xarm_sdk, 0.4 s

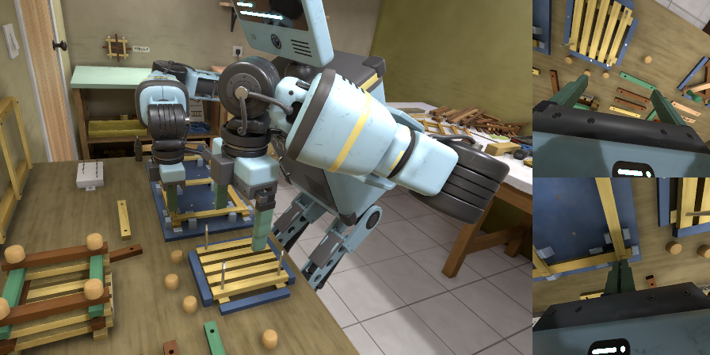R 506 45 75, -4 0 -100, 17 98 -1, 2. L 500 329 209, 0 0 -100, 0 100 0, 110. Base. Camera 728 687 505, -54 -71 -45, -82 56 11
right.set_servo_cartesian([506.4, 44.9, 74.7, -179.4, -2.2, 169.9])
right.set_gripper_position(19)
left.set_servo_cartesian([499.9, 328.9, 209.4, -180.0, 0.3, -179.9])
left.set_gripper_position(850)
base.move(0.0, 0.0, 0.0)

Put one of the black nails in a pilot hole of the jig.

right.set_servo_cartesian([507.0, 46.0, 66.9, -177.2, -2.2, 169.8])
right.set_gripper_position(0)
left.set_servo_cartesian([499.9, 329.0, 209.3, -180.0, 0.3, -179.9])
base.move(0.1, 0.2, 0.0)
